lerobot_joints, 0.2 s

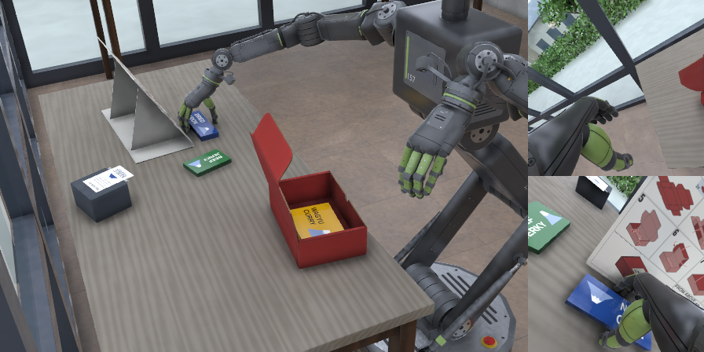R joints 53 66 -64 53 100 -42 -28, 530 -582 17, -1 0 -100, 100 4 -1, 80, tips 15 -1 125, 21 94 126, 4 94 125, -12 95 121, -27 92 108. L joints 69 88 -34 120 80 -95 44, 384 420 337, 1 0 -100, -96 -29 -1, 70, tips 15 -4 125, 21 -89 126, 4 -90 126, -12 -89 121, -27 -92 108. Torso joints 389. Base. Camera 977 1218 975, -29 -79 -54, -92 38 -7
{"right_j1.pos": 53.4, "right_j2.pos": 66.4, "right_j3.pos": -63.6, "right_j4.pos": 52.8, "right_j5.pos": 99.9, "right_j6.pos": -41.6, "right_j7.pos": -27.7, "right_grip.pos": 83, "right_thumb_x.pos": 14.7, "right_thumb_y.pos": -0.7, "right_thumb_z.pos": 124.6, "right_index_x.pos": 21.1, "right_index_y.pos": 94.3, "right_index_z.pos": 125.7, "right_middle_x.pos": 4.3, "right_middle_y.pos": 94.3, "right_middle_z.pos": 125.1, "right_ring_x.pos": -12.2, "right_ring_y.pos": 95.2, "right_ring_z.pos": 121.3, "right_little_x.pos": -26.5, "right_little_y.pos": 92.4, "right_little_z.pos": 107.9, "left_j1.pos": 69.4, "left_j2.pos": 88.2, "left_j3.pos": -33.8, "left_j4.pos": 119.5, "left_j5.pos": 79.8, "left_j6.pos": -95.1, "left_j7.pos": 43.9, "left_grip.pos": 73, "left_thumb_x.pos": 15.2, "left_thumb_y.pos": -4.0, "left_thumb_z.pos": 124.6, "left_index_x.pos": 21.2, "left_index_y.pos": -89.1, "left_index_z.pos": 126.0, "left_middle_x.pos": 3.6, "left_middle_y.pos": -89.5, "left_middle_z.pos": 125.6, "left_ring_x.pos": -12.3, "left_ring_y.pos": -89.5, "left_ring_z.pos": 121.5, "left_little_x.pos": -27.0, "left_little_y.pos": -91.8, "left_little_z.pos": 108.3, "t1.pos": 389.4, "forward.pos": 0.0, "left.pos": 0.0, "turn_left.pos": 0.0}

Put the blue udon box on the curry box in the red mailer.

{"right_j1.pos": 53.4, "right_j2.pos": 66.5, "right_j3.pos": -63.6, "right_j4.pos": 52.9, "right_j5.pos": 99.9, "right_j6.pos": -41.6, "right_j7.pos": -27.7, "right_grip.pos": 75, "right_thumb_x.pos": 14.7, "right_thumb_y.pos": 3.3, "right_thumb_z.pos": 124.6, "right_index_x.pos": 21.1, "right_index_y.pos": 90.3, "right_index_z.pos": 125.7, "right_middle_x.pos": 4.3, "right_middle_y.pos": 89.3, "right_middle_z.pos": 125.1, "right_ring_x.pos": -12.2, "right_ring_y.pos": 89.2, "right_ring_z.pos": 121.3, "right_little_x.pos": -27.5, "right_little_y.pos": 86.4, "right_little_z.pos": 108.9, "left_j1.pos": 69.4, "left_j2.pos": 88.2, "left_j3.pos": -33.8, "left_j4.pos": 119.5, "left_j5.pos": 79.8, "left_j6.pos": -95.1, "left_j7.pos": 43.9, "left_grip.pos": 73, "left_thumb_x.pos": 15.3, "left_thumb_y.pos": -3.9, "left_thumb_z.pos": 124.5, "left_index_x.pos": 21.2, "left_index_y.pos": -89.8, "left_index_z.pos": 125.8, "left_middle_x.pos": 3.6, "left_middle_y.pos": -89.7, "left_middle_z.pos": 125.6, "left_ring_x.pos": -12.2, "left_ring_y.pos": -89.7, "left_ring_z.pos": 121.7, "left_little_x.pos": -27.0, "left_little_y.pos": -91.8, "left_little_z.pos": 108.4, "t1.pos": 389.4, "forward.pos": 0.0, "left.pos": 0.0, "turn_left.pos": 0.0}
